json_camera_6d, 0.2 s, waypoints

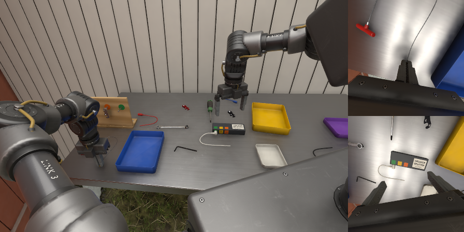R 243 -26 809, 7 83 55, 96 -20 19, 110. L -307 195 771, 5 82 56, 100 -2 -7, 3. Camera 584, -7 -83 -55
{"right": {"position": [0.243, -0.026, 0.809], "rotation": [-0.271, -0.518, 0.811, 0.960, -0.204, 0.191], "gripper": 0.110}, "left": {"position": [-0.307, 0.195, 0.771], "rotation": [0.045, -0.565, 0.824, 0.997, -0.020, -0.068], "gripper": 0.003}}

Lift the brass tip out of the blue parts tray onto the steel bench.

{"right": {"position": [0.243, -0.026, 0.809], "rotation": [-0.271, -0.518, 0.811, 0.960, -0.204, 0.191], "gripper": 0.110}, "left": {"position": [-0.307, 0.195, 0.771], "rotation": [0.044, -0.567, 0.823, 0.997, -0.021, -0.068], "gripper": 0.000}}
